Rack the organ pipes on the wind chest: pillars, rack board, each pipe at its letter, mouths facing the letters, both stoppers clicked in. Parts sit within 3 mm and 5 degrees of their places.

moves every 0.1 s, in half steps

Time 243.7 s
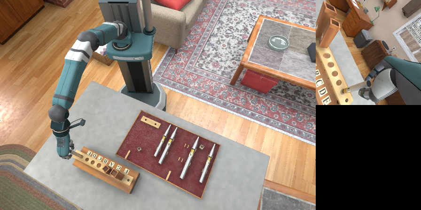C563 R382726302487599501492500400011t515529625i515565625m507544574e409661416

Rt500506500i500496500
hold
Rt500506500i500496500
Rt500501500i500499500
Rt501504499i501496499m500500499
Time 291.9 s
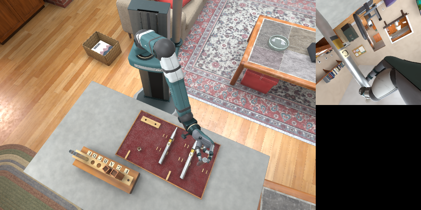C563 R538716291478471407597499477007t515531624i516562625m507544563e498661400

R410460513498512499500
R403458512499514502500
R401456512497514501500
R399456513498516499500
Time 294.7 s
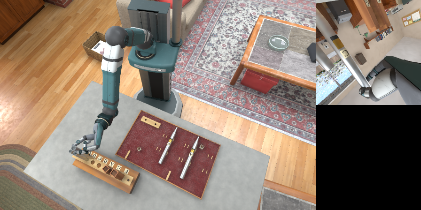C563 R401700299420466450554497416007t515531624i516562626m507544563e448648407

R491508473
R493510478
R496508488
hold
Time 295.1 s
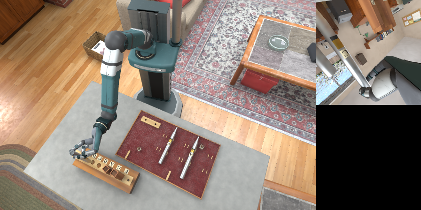C563 R400702295420466450554497416007t515531624i516562626m507544563e447652404

hold
hold
hold
R500502500499500502500
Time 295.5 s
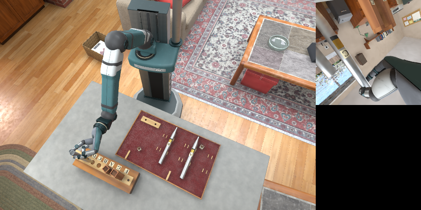C563 R400702295420466450554497416007t515531624i516562626m507544563e447652404

R500504500499500504500
R500508500
R500512500
hold
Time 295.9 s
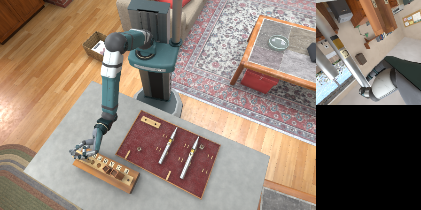C563 R400704295421464451554498416007t515531624i516562626m507544563e446653402

hold
hold
R499516502504500495500
R499532502506498489500
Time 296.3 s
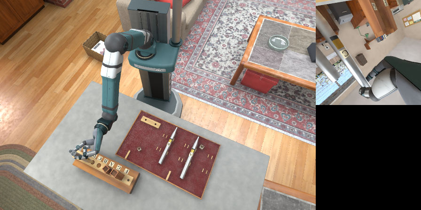C563 R400706295420467450554498416007t515531624i516562626m507544563e446653402

R499540502511498483500
R499538502514496480500
R501534503513498482500
R501530503510498485500
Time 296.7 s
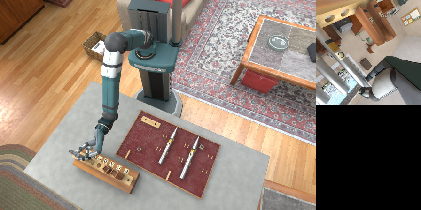C563 R400715296418482446555498417007t515531624i516562626m507544563e446653402

R500518500506498489500
R500506500
R500500500501500498500
hold
hold
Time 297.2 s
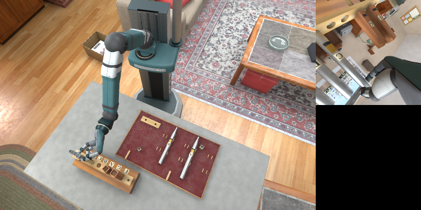C563 R400716296417486445555497417007t515531624i516562626m507544563e446653403

R500498500499500502500
hold
R501498498499500502500
hold
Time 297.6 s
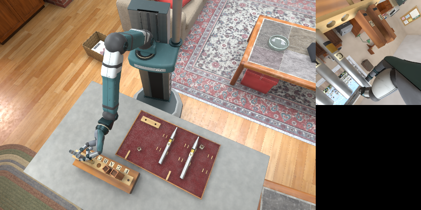C563 R400716295418485445555498417007t515531624i516562626m507544563e446653402

R500500500
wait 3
R500500500497500501500
R500500500496500500500
hold
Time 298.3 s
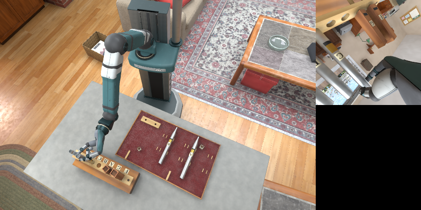C563 R400716295418484446555496417007t515531624i516562625m507544563e446654402

hold
R501506503499500502500
R501512503
R499514502
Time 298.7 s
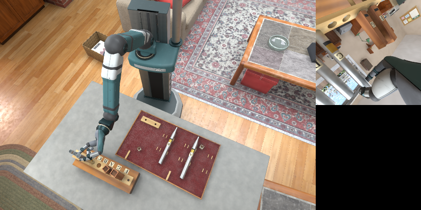C563 R400718296418483446555496417007t515531624i516562626m507544563e446655401

R500512500
R500514500
R500514500
hold
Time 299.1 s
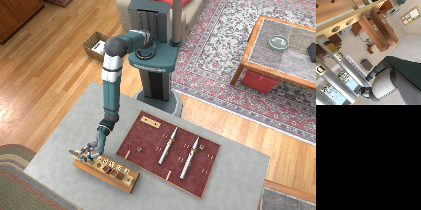C563 R400720296418483446555496417007t515531624i516562626m507544563e445657400

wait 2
Rt500506499i500495499
Rt501500500i500499500
Rt500498500i500502500
Rt500496500i500504500
hold
Rm500500501
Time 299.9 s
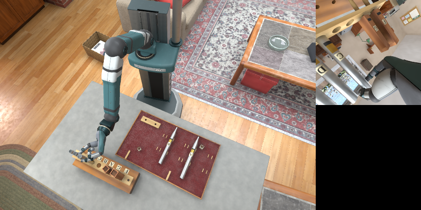C563 R400721296418483446555496417013t515527625i515566626m507544563e445657400

Rm500499505
Rm500499504
Rm500500508
hold
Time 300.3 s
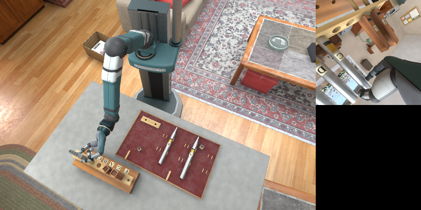C563 R400721296418483446555496417013t515527625i515567626m507543567e445657400

hold
R500500500504498491500m500500502
R500496500508498479500m499500502
R499492502513498466500
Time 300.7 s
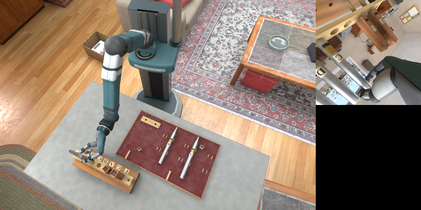C563 R400721295417490445556495417013t515527625i515567626m507543573e446655401

R499490502517500455500
R498490499519502450500
R499490497521504446500
R498488495521508444500
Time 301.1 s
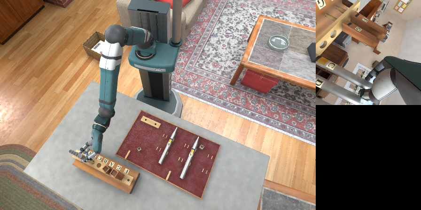C563 R399720295419526447551486415013t515527625i515567626m506543574e448646409

R497488497521512444500
R497490497521514446500
R498492495522518448500
R496492494522520448500
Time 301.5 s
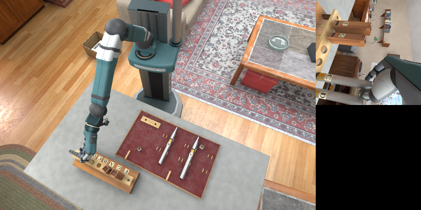C563 R399720295433563461536482408013t515527625i515567626m506543574e448643412

R496492494522524448500
R496492494523526451500
R496494494522528453500
R495496496520528458500
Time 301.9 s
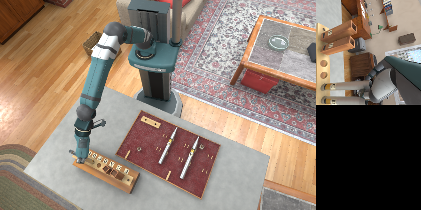C563 R399719295456588484512489401013t515527625i515567626m506543574e446646409

R495498496520526465500
R497498497516520474500
R497498497511514483500
R498498499505508491500
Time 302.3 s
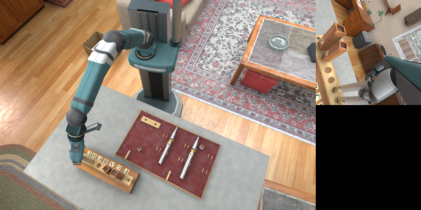C563 R399719294474596501495499400013t515527625i515567626m506543574e443652404

hold
hold
hold
Rt500506500i500493500
hold
